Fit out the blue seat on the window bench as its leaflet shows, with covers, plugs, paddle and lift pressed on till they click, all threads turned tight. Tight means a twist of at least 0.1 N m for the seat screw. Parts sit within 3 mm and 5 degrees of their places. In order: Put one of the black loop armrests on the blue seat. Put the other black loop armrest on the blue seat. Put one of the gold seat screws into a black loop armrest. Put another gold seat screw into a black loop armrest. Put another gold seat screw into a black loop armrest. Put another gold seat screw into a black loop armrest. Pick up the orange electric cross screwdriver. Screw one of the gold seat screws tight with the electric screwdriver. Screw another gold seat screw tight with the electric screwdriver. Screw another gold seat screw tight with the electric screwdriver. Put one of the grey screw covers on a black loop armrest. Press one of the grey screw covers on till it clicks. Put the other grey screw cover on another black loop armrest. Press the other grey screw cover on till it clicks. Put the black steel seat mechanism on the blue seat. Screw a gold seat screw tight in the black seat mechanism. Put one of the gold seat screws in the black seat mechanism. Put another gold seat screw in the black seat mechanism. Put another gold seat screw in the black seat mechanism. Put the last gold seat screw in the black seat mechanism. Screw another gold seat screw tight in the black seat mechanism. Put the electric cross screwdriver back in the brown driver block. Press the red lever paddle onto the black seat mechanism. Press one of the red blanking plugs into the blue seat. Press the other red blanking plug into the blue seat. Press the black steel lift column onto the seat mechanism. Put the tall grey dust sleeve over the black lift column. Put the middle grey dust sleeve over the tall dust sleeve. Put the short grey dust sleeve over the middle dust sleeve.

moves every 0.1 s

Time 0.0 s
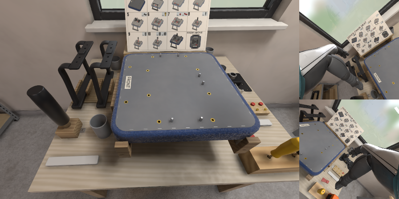C548 R580509300500600500487500599096t515488623i524605624m506606625e617495222 L476481338500600500514500401096t515512623i521394624m504394625e448480269

hold
hold
Ri501500500
Ri502500500m501500500
Rm502500500
Rm502500500
hold
Ri501500500
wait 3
R500501500 L500501500e496498500
Re502497499 Le492496501
Re502495499 Le489494501
Re503494499 Le488492501
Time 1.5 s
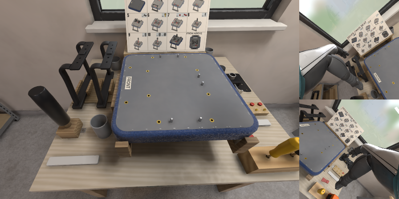C548 R580511301500600500487500599096t515488623i524605624m506606625e617496223 L476483339500600500514500401096t515512623i521394624m504394625e445480270

Re504493499 L500501501e487491501
R500501501e504492498 Le487490500
Re504491498 Le487489500
Re505490497 Le486489500
Re505489497 Le486488500
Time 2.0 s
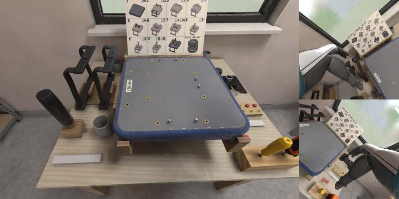C548 R579518305500600500487500599096t515488623i524605624m506606625e619499225 L476490343499600500514500401096t515512623i521394624m504394625e438482273

R500501500e506488497 Le487487499
Re506487497 Le488486499
Re506486497 Le488486499
Re505485497 Le489486499
Re505486498 Le490486499
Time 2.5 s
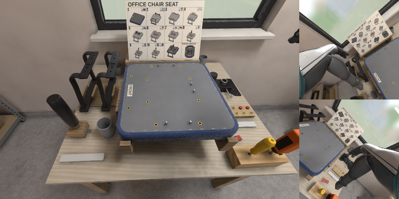C548 R579529310500600500487500599096t515488623i524605624m506606625e621503228 L475501348500600500514500401096t515512623i521394624m504394625e431485278

Re505486498 Le491486499
Re505485498 Le491486498
Re504484498 Le492486499
Re504484498 Le493486499
Re504484498 Le493486499
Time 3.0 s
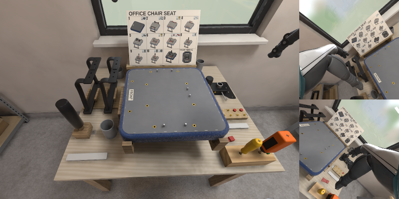C548 R578541314500600500487500599096t515488623i524605624m506606625e623507232 L474513353500600500514500401096t515512623i521394624m504394625e426490282

Re504483499 L500500500e494485498
Re503483499 Le494485499
Re503483499 Le495486499
R500499500e503483499 L500500500e495487499
Re503483500 Le496486499
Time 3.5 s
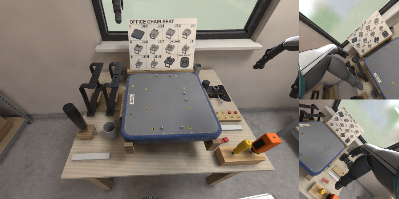C548 R578553318500600500487500599096t515488623i524605624m506606625e624509236 L474525357500600500514500401096t515512623i521394624m504394625e423494285

Re503484500 Le496486499
Re502486501 Le497489499
Re502489501 L500499500e497491500
Re502491501 Le498492500
R500499500e501492500 Le499493499
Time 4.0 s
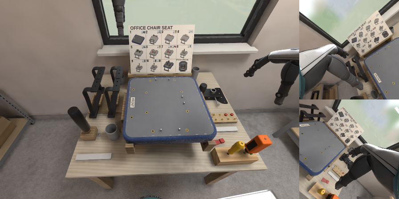C548 R577562321500600500487500599096t515488623i524605624m506606625e625512239 L473534359500600500514500401096t515512623i521394624m504394625e421497288

Re501493500 Le499495500
hold
R500498500
Re500498500 Le500498500
R500499500
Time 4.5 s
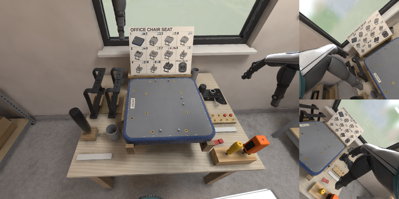C548 R577564322500600500487500599096t515488623i524605624m506606625e625512240 L473536360500600500514500401096t515512623i521394624m504394625e421498288

hold
hold
L500499500
hold
B501500501
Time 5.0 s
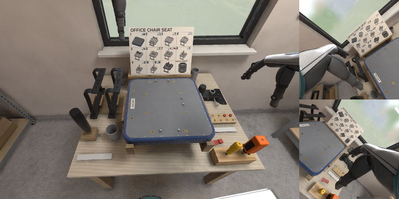C548 R577564322500600500487500599096t515488623i524605624m506606625e625512240 L473536360500600500514500401096t515512623i521394624m504394625e421498289

B503503508
B507506519
B512510531
B516514541
B520518551
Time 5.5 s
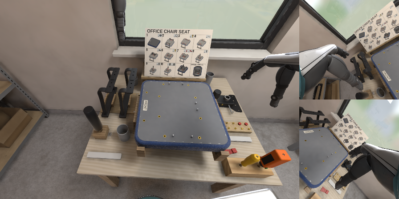C548 R577564322500600500487500599096t515488623i524605624m506606625e627512236 L473536360500600500514500401096t515512623i521394624m504394625e423498289

B523521559
B526523566
B527525571
B528526575
B529527576
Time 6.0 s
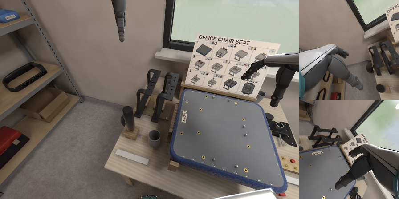C548 R577564322500600500487500599096t515488623i524605624m506606625e627512234 L473536360500600500514500401096t515512623i521394624m504394625e424498289

B529527576
B527526573
B526524569
B524522564
B521519557
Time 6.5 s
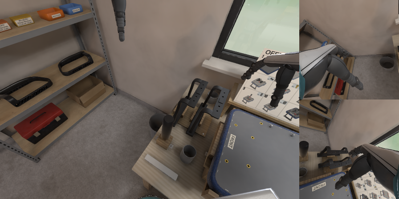C548 R577564322500600500487500599096t515488623i524605624m506606625e627512236 L473536360500600500513500401096t515512623i521394624m504394625e423498289

B518516547
B515513537
B511509527
B506505516
hold
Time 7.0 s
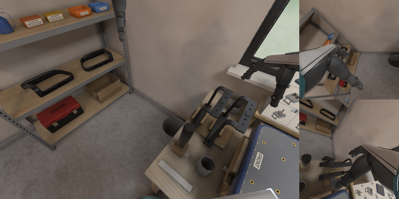C548 R577564322500600500487500599096t515488623i524605624m506606625e626512239 L473537360500600500513500401096t515512623i521394624m504394625e421498288

hold
hold
hold
hold
hold
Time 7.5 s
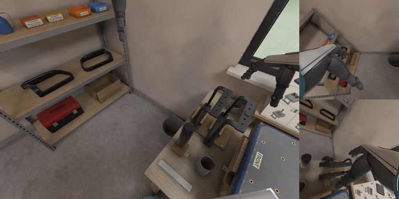C548 R577564322500600500487500599096t515488623i524605624m506606625e626512240 L473536360500600500514500401096t515512623i521394624m504394625e421498288

hold
R504507511500496500500t500501500i500496501m500498500
R508516523500491500500t500507501i500490501m500493500
R511526533499486500500t500512501i500486501m500488500
R512533537500483500500t500515501i500488500m500488500
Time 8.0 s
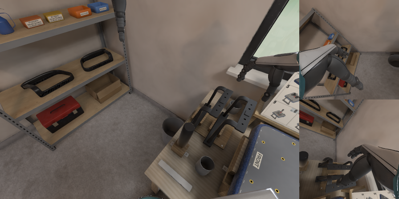C548 R581572332500600499472501596082t515498624i524593626m506597625e627519246 L473536360500600500514500401096t515512623i521394624m504394625e421498288

R512539537500482500500t500513500i500489500m500488500
R512541535500482499500t500512500i500490500m500488500
R512543533500482499500t500506500i500496500m500489500
R512544533501483499500t500505500i500497500m500495500
R511544533501483499500t500503500m500499500
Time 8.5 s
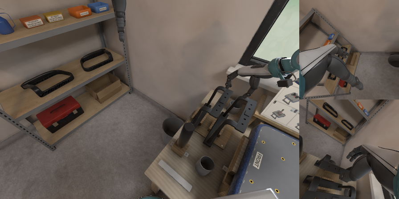C548 R587595350500600499443501582056t515511624i524582626m506582625e625546263 L473536360500600500514500401096t515512623i521394624m504394625e421498288

R510544532500482499500t500513499i499493499m500496499
R509542529500484499500t500501500i500499500m500499500
R508540524501487499500
R505531514501492499500
R502520505
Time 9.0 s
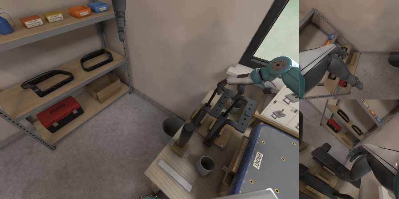C548 R591614361500600499426501567052t515513624i524581626m506581625e613564277 L473536360500600500514500401096t515512623i521394624m504394625e421498288

R501509500
hold
R500500500
hold
hold
R500507501
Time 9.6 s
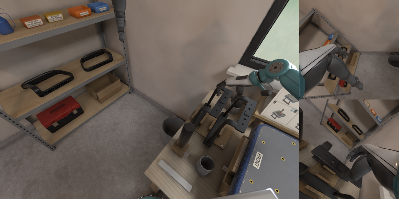C548 R591616361501600499426501567053t515513624i524581626m506581625e613565277 L473536360500600500514500401096t515512623i521394624m504394625e421498288

R500514501
R500518501
R500518500
R500514500
R500509500500500499500
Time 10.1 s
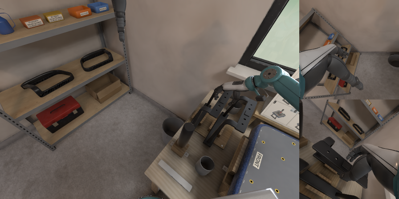C548 R591624362501600499426501567053t515513624i524581626m506581625e611568278 L473536360500600500514500401096t515512623i521394624m504394625e421498288

R500506500
R500505500
hold
hold
hold
Rt500505500i500495500m500495500
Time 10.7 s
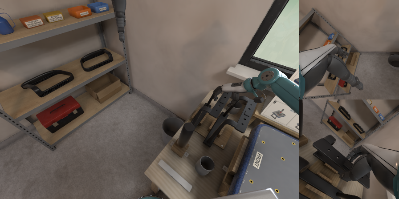C548 R591626362502600499426502567053t515513624i524581626m506581625e610569278 L473536360500600500514500401096t515512623i521394624m504394625e421498288

hold
Ri500495500m500495500
Rt500504500i500494500m500495500
Rt500504500i500494500m500495500
Rt500504500i500494500m500495500
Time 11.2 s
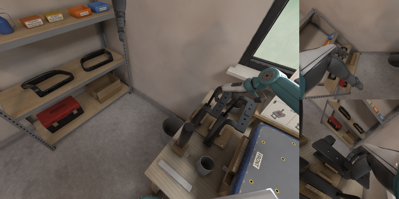C548 R591626362502600499426502567039t515519624i524572626m506573625e610569278 L473536360500600500514500401096t515512623i521394624m504394625e421498288

Rt500499500i500499500m500495500
Rt500509499i499495499m500496499
Rt502526493i498487496m500490496
Rt504541484i498480493m499483492
R499499501t505543482i498478493m499480492
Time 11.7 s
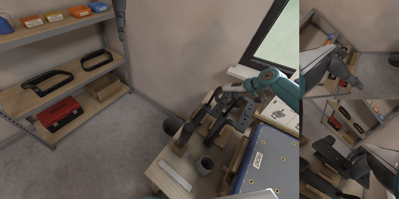C548 R591626362502600499426502567034t515522624i524570625m506571625e610569278 L473536360500600500514500401096t515512623i521394624m504394625e421498288

R497496503499500499500t505543482i497476492m499479491
R494493505497500497500
R491490508496500495500
R488488511495500494500
R486484512494500494500
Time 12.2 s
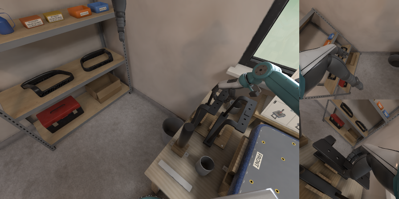C548 R587623365508599493426511567033t515522624i523571625m505571625e607568284 L473536360500600500514500401096t515512623i521394624m504394625e421498288

R484483514494500493500
R481484516493500491500
R479483518492500490500
R477480520491500489500
R480471517492501491500
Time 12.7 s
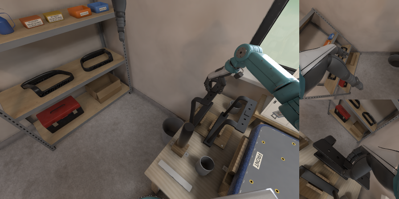C548 R578615373523595479429532563033t515522624i523571625m505571625e593562300 L473536360500600500514500401096t515512623i521394624m504394625e421498288

R485459512495501493500
R488453509498505496500
R486454510499512499500
R483456512500517500500
R483456513500519500500t503542482
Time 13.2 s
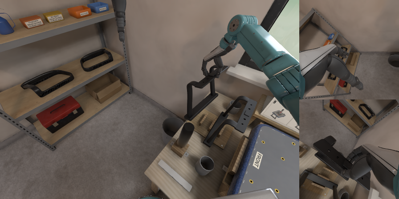C548 R571593379525592470442539571033t516523624i522571625m505571625e583550309 L473536360500600500514500401096t515512623i521394624m504394625e421498288

R488455511500520500500
R493452509500520500500
R502451505500520500500
R514452501500519500500
R527457495500519500500
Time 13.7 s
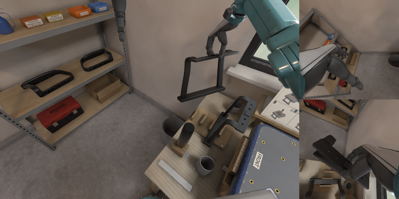C548 R570569382512592462471539587033t514523624i522571625m505571625e577535312 L473536360500600500514500401096t515512623i521394624m504394625e421498288

R538464489500519500500e523483491 Le500500501
R545473483500519499500e532490486
R550480480500519499500
R551486478500518500500
R551491476500517500500
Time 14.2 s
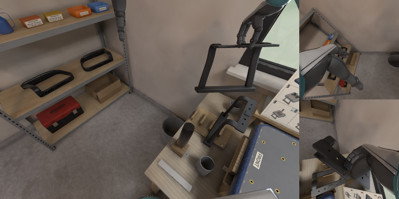C548 R592556374499592461503539592033t514523624i522571625m505571625e592530305 L473536360500600500514500401096t515512623i521394624m504394625e421498288

R551495474499516500500
R551496473499516500500
R550498471500515500500
R549499471500514500500
R549500470500513500500
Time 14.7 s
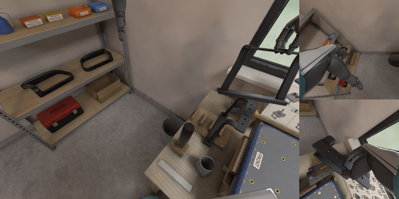C548 R619555359488592463528539587033t514523624i522571625m505571625e608533293 L473536360500600500514500401096t515512623i521394624m504394625e421498288

R548501469499512500500
R547502468499512500500
R546503467500511500500
R545503465500510499500
R544503464500510499500
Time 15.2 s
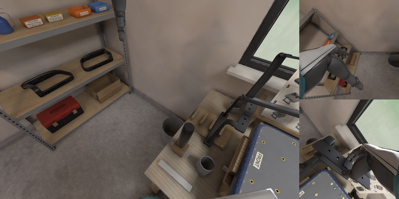C548 R643557342480592466546540579033t514523624i522571625m505571625e618534279 L473536360500600500514500401096t515512623i521394624m504394625e420498288

R543503463500509500500
R542503462500508500500
R540503460500508500500
R539503458499507499500
R536505459500506499500
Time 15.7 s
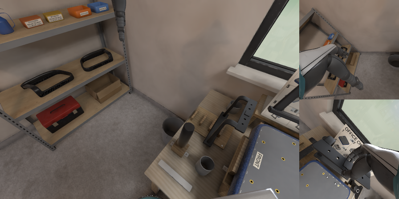C548 R665559321475592469558540571033t514523624i522571625m505571625e625533266 L473536360500600500514500401096t515512623i521394624m504394625e420498288

R531510461500505500500
R523519470500503500500
R511529485
R502531496
R498524500500501500500
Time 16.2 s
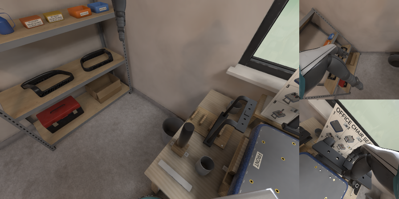C548 R675571309474592470561540568033t514523624i522571625m505571625e628532253 L473536360500600500514500401096t515512623i521394624m504394625e420498288

R498513500
R499504500
hold
hold
hold
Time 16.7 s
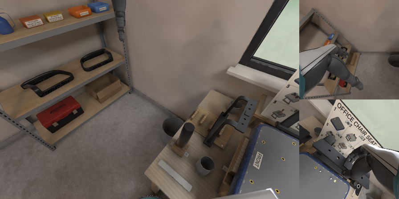C548 R674575309473592470562540568033t514523624i522571625m505571625e628532251 L473536360500600500514500401096t515512623i521394624m504394625e421498288

hold
hold
hold
hold
R499506500
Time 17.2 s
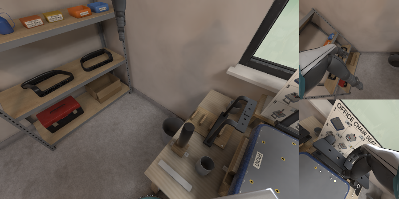C548 R674575309473592470562540568033t514523624i522571625m505571625e628532251 L473536360500600500514500401096t515512623i521394624m504394625e421498288

R499515500
R500525499
R500532499
R498539497502500499500
R495544494503500497500
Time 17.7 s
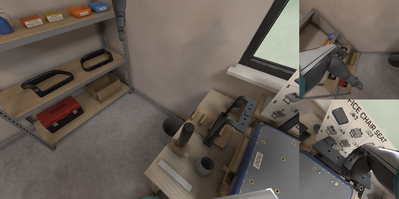C548 R674590309474592471562539568033t514523624i522571625m505571625e629532248 L473536360500600500514500401096t515512623i521394624m504394625e420498288

R491543490505500496500e502495478
R488539487506500495500e501495474
R486535484507500494500e500491474
R485532483508500493500
R485526482509500492500
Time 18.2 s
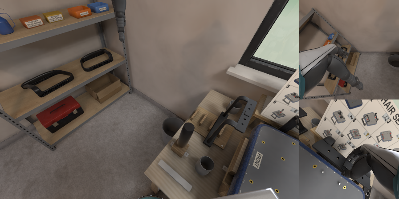C548 R668612302483597481565526572033t514523624i522571625m505571625e629528237 L473536360500600500514500401096t515512623i521394624m504394625e420498288

R485520482510500491500
R485514482511500491500
R484510484511500492500e496496475
R487506487509500493500
R490504491507500495500
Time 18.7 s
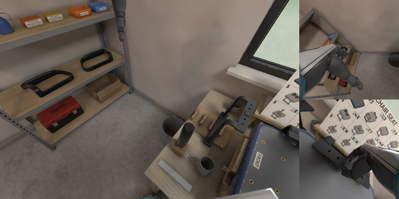C548 R661621294498600497567503574033t514523624i522571625m505571625e627525225 L473536360500600500514500401096t515512623i521394624m504394625e421498288

R494502495505500497500
hold
R500498500501500499500
hold
hold
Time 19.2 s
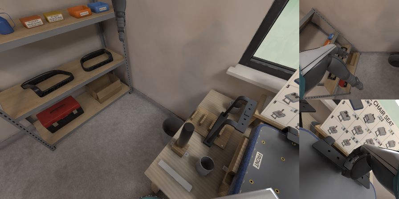C548 R660622293501600501567499574033t514523624i522571625m505571625e626527221 L473536360500600500514500401096t515512623i521394624m504394625e421498288

R500498500501500499500
hold
R500499500501501498500
R500501501501502498500
R500503501501502498500
